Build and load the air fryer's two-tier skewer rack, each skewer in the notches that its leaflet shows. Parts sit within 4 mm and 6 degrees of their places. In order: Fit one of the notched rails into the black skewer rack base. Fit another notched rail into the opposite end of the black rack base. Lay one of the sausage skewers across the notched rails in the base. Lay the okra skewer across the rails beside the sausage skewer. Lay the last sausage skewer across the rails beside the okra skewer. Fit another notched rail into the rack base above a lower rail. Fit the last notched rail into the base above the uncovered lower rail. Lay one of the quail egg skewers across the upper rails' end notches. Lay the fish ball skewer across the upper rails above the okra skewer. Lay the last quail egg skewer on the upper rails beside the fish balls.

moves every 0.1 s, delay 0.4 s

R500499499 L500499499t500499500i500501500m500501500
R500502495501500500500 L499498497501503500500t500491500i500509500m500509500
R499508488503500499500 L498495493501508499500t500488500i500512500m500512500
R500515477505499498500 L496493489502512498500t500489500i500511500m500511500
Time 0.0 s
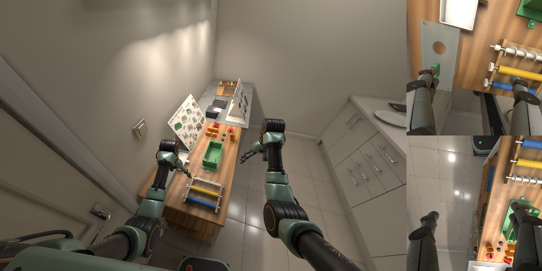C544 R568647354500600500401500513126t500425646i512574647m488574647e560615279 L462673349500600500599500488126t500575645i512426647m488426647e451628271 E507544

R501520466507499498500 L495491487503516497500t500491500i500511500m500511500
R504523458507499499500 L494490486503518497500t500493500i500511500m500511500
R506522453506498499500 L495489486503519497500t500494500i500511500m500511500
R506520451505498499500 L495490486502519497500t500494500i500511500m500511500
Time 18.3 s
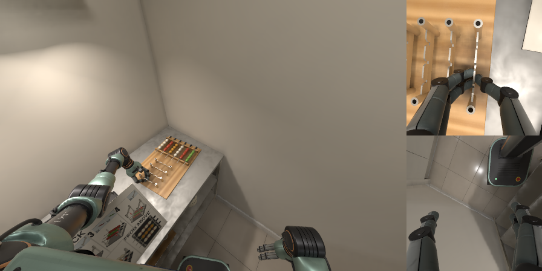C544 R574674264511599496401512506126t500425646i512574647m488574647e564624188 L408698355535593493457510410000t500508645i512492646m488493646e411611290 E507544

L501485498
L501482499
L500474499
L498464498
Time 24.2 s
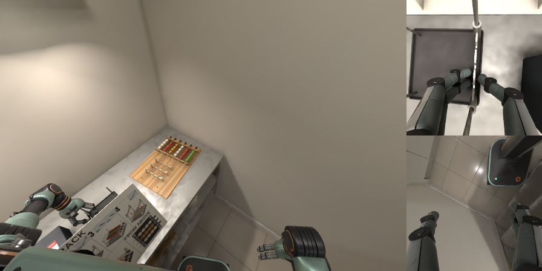C544 R574674265511599496401512506126t500425646i512574647m488574647e564624188 L354700302535593488445510417012t500515646i512486647m488486647e381604260 E507544

L502453500501498501500
L510452507501498500500
L520457517501498500500
L530473529501498501500
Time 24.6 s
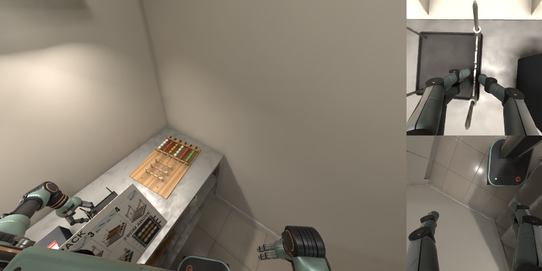C544 R574674265511599495401512506126t500425646i512574647m488574647e564624188 L353691302534593488445509417015t500516646i512485647m488485647e375598252 E507544

L537489537501498501500
L540498540502497501500
L540500540502497502500
L539500539501498502500
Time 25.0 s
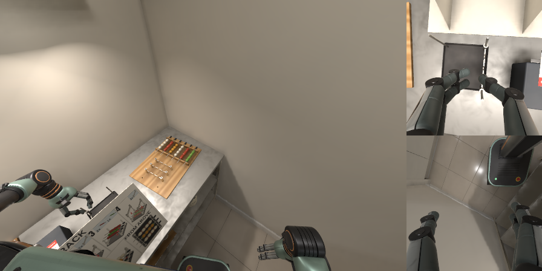C544 R575674265511599496401512506126t500425646i512574647m488574647e564624189 L363674311532594491448509415015t500516646i512484647m488484647e367582249 E507544

L540500540502498502500
L539500540502498503500
L540500540502498503500
L539500539501498502500
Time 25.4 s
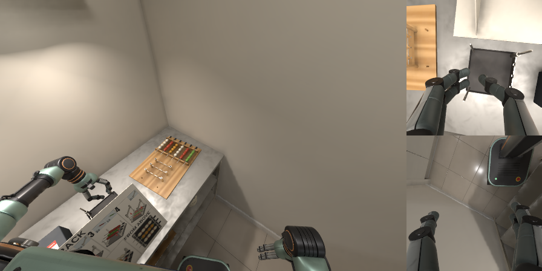C544 R575674265511599496401512506126t500425646i512574647m488574647e564624188 L378674327530595493450510414015t500516646i512484647m488484647e376598256 E507544

L539501539502498502500
L539503538502498503500
L538506536502498503500
L533513532502498502500
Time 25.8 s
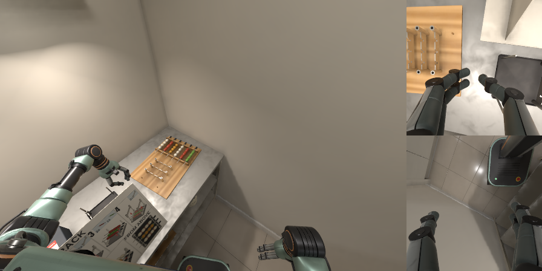C544 R574674265511599496401512506126t500425646i512574647m488574647e564624188 L397675347527596496453510412015t500516646i512484647m488484647e391610269 E507544

L526520525501498502500
L515521514
L505516504
L501508500
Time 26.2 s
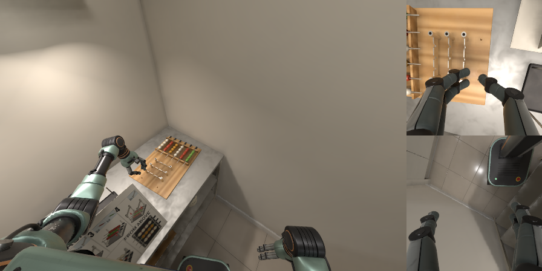C544 R574674264511599496401512506126t500425646i512574647m488574647e563624188 L410679361524597499455510411015t500516646i512484647m488484647e408614284 E507544

hold
hold
L500499499
L500501499
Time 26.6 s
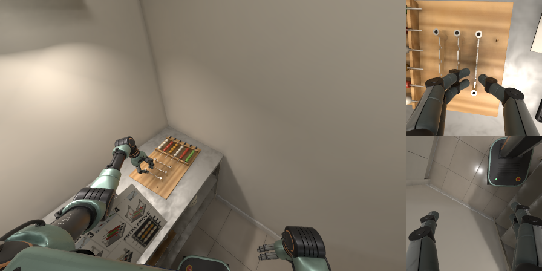C544 R574674264511599496401512506126t500425646i512574647m488574647e564624188 L414686365523597499456510411015t500516646i512484647m488484647e414613289 E507544

L500507499
L499514499
L499520499
L500522499t500495500i500505500m500505500
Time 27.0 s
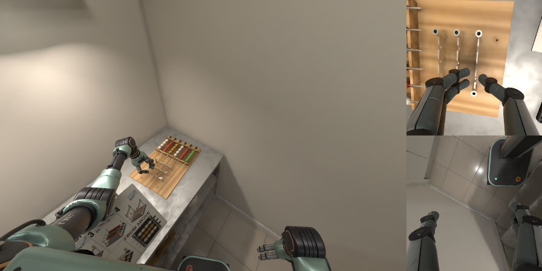C544 R574674264511599496401512506126t500425646i512574647m488574647e564624188 L414686366523597499456510411015t500516646i512484647m488484647e414613289 E507544

L501518499t500494500m500506500
L500513499i500505500
L500506499t500494500i500506500m500506500
Lt500494500i500506500m500506500
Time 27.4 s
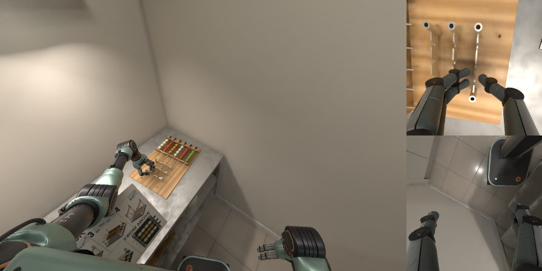C544 R574674264511599496401512506126t500425646i512574647m488574647e564624188 L414695366524597499456510411014t500516646i512485647m488485647e417611293 E507544

Li500506500m500506500
Lt500497499i500502499m500503499
Lt500493496i500505497m500506497
Lt500489494i500507496m500508495
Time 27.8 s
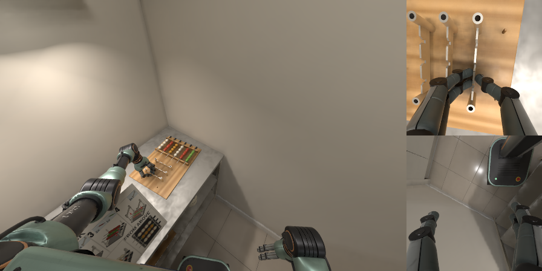C544 R574674264511599496401512506126t500425646i512574647m488574647e564624188 L414699366523597499456510411001t500509646i512491647m488491647e418610295 E507544

Lt500489494i500508496m500509495
Lt500488494i500509496m500510495
L500497499m500510496
L500493499
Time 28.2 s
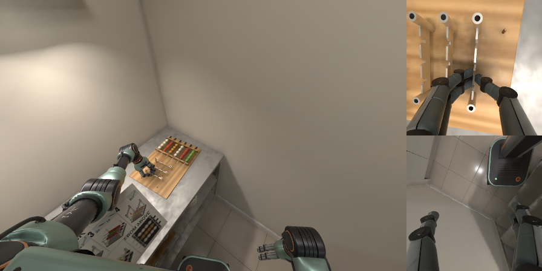C544 R574674264511599496401512506126t500425646i512574647m488574647e564624188 L414699366523597499456510411000t500508646i512492647m488492647e418610295 E507544

L500488499t500489495
L500485499
L500482498
L500473498
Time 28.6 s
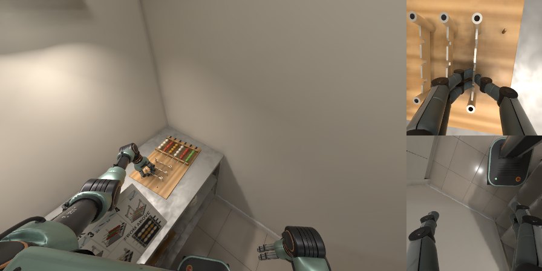C544 R574674264511599496401512506126t500425646i512574647m488574647e564624188 L414698366523597499456510411000t500507645i512492647m488492647e418610294 E507544

L499464497500501500500
L490459490
L480461481500501500500
L471473472500502499500
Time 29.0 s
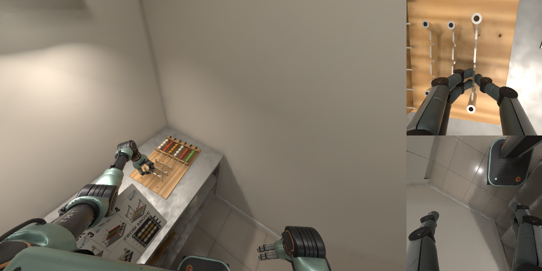C544 R574674264511599495401512506126t500425646i512574647m488574647e564624188 L413689365523597500456510411000t500507645i512492647m488493647e415613290 E507544

L463486466500503499500
L460495464500504499500
L460499464500504500500
L460500464499503500500
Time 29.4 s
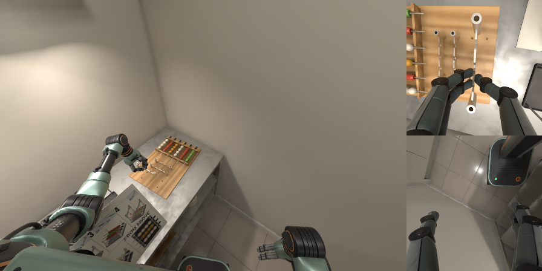C544 R574674264511599496401511506126t500425646i512574647m488574647e564624188 L403674356523597499453510412000t500507645i512492647m488493647e403614280 E507544

L461499464499503500500
L464499466500503499500
L468499469500503500500
L478499478500502500500
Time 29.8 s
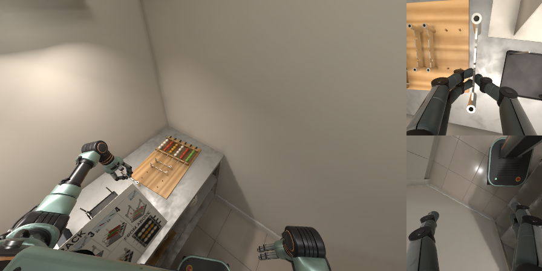C544 R574674265511599496401512506126t500425646i512574647m488574647e564624188 L388673343523597498449510415000t500507645i512492647m488493647e387608266 E507544

L487498487
L493498493
hold
hold
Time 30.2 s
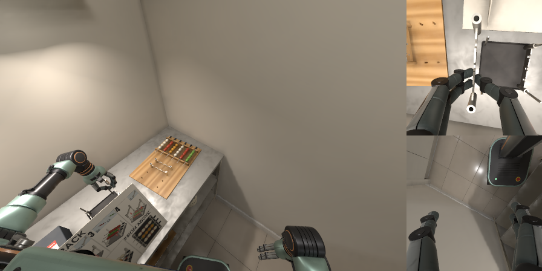C544 R575674265511599496401512506126t500425646i512574647m488574647e564624189 L374674330523597497446510417000t500507645i512492647m488493647e376598257 E507544

L501499499
hold
hold
L500503500499501499500
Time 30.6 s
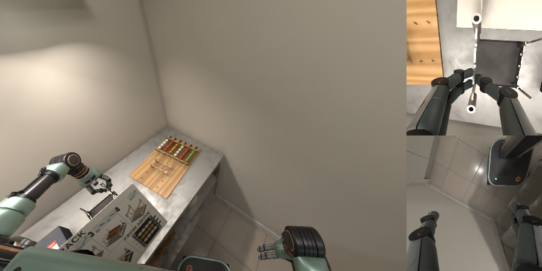C544 R574674265511599496401512506126t500425646i512574647m488574647e564624188 L372674329523597497446510417000t500507645i512492647m488493647e374596255 E507544

L500508500498502498500
L501509500
L502507500
L502507499
L501508499
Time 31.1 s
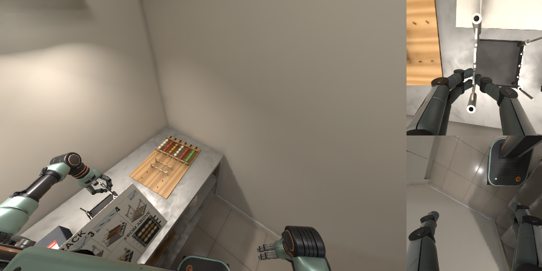C544 R574674265511599496401512506126t500425646i512574647m488574647e564624188 L372676329525597495445510417000t500507645i512492647m488493647e377599257 E507544

L501513498
L501519498
L501524500
L501527500
